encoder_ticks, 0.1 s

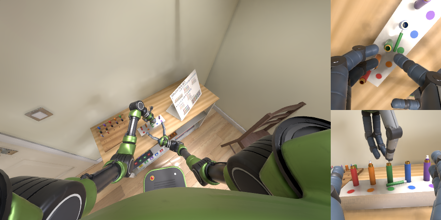R joints -17 -1 45 127 -74 -65, 471 15 99, 85 45 26, 47 -88 0, 126, tips 0 -75 146, 12 74 147, -12 74 147. L joints -14 13 86 34 -100 74, 539 57 117, 19 2 -98, -52 -84 -12, 22, tips 0 20 145, 12 -19 147, -12 -18 146. Torso joints 747. Base. Camera 102 -11 939, 53 -8 -84, -15 -99 0
1850,2039,2558,3492,1209,1306,126,0,-75,146,12,74,147,-12,74,147,1893,2195,3023,2440,905,2891,22,0,20,145,12,-19,147,-12,-18,146,747,0,0,2048

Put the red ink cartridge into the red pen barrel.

1849,2038,2559,3492,1209,1305,126,0,-75,146,12,74,147,-12,74,147,1935,2179,3075,2445,861,2892,22,0,20,145,12,-20,147,-12,-19,146,747,0,0,2048
